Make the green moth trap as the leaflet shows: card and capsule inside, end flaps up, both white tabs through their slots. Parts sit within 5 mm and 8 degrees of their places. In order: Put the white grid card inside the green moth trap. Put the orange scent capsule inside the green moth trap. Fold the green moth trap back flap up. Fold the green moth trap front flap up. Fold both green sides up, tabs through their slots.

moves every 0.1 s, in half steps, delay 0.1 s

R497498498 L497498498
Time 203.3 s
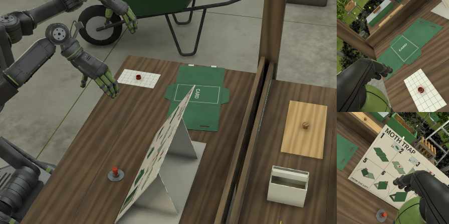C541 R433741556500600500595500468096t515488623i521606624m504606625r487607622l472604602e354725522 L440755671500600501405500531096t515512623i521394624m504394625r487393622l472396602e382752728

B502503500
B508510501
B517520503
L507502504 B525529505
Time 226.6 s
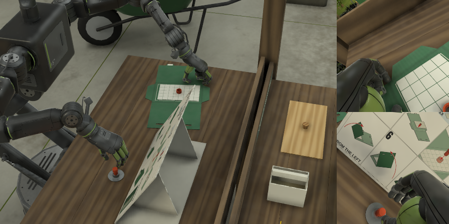C541 R442792526501600500599499484034t515522624i521571625m504571625r488572622l472574609e343753521 L514814652493599487402496519029t516484607i516423608m506456574r490460566l478461559e455744727

L436504513502506501500t499500500
L439504513
L442504512500504500500
L448504514500504500500
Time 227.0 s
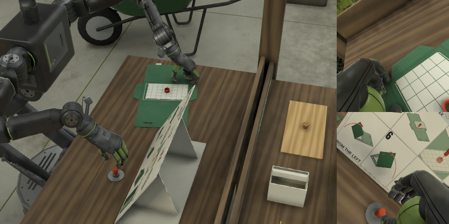C541 R442792526501600500599499484034t515522624i521571625m504571625r488572622l472574609e343753521 L502814655493599487402496522028t516483607i516424608m506456574r490460566l478461559e453743734

L455504511501504503500
L466504509501504503500t500499500
L474504507
L482504505
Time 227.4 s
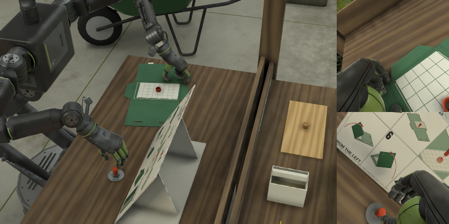C541 R442792526501600500599499484034t515522624i521571625m504571625r488572622l472574609e343753521 L495814656492599487403496524028t516483607i516424608m506456574r490460566l478461559e451743738

L488504504
L496502502
L503498502
L506488502t501500500
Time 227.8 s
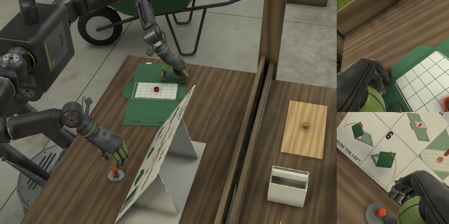C541 R442792526501600500599499484034t515522624i521571625m504571625r488572622l472574609e343753521 L494814656492599488403495524027t516482607i516425608m506456574r490460566l478461559e451743738

L505472503e498480499
L503444521502500497500i500499500
L500422540505498496500
L500418559508496495500
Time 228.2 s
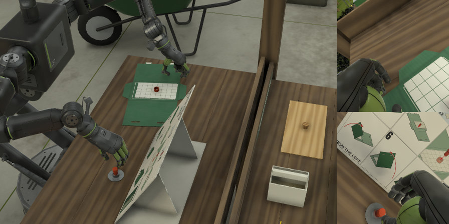C541 R442792526501600500599499484034t515522624i521571625m504571625r488572622l472574609e343752521 L495801662494599490403496523027t517482607i516424608m506456574r490460566l478461559e449737742

L497422570508496495500i500499500
L498424573509498494500e460472550
L500426574510498495500e460472543
L500428574510496495500
